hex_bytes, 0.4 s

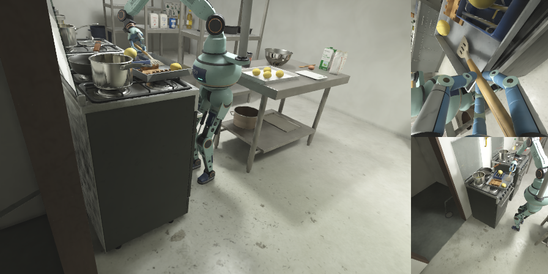R -356 334 1607, 52 65 -55, -45 76 47, 11, tips 0 -14 145, 12 7 147, -10 7 147. Base. Camera 1314, 5 49 87, 100 -10 0

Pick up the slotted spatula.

80160181F7838157E9EFF800800800800800800800800800800800800
